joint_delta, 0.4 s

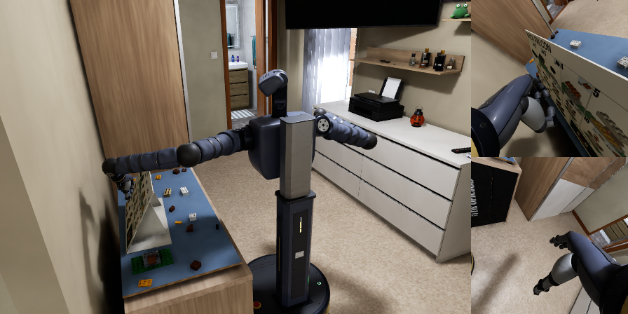R joints -21 66 29 133 77 -73 0, 387 -333 935, 0 0 -100, 86 50 0, 96, tips 15 -12 123, 21 106 124, 4 106 125, -13 107 122, -28 104 102. L joints 74 134 -92 74 142 -75 -86, 88 712 970, 0 0 -100, -96 27 0, 12, tips 17 -28 106, 18 -66 108, 6 -43 74, -10 -40 66, -21 -39 60. Torso joints 653. Base. Camera -1248 677 1681, 87 -30 -40, -35 -94 -5

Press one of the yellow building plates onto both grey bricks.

R500499501500500500500500t500500500i500500500r500500500 L500500500500500500500499t500500500i500500500m500500500r500501500l500500500 B626500499
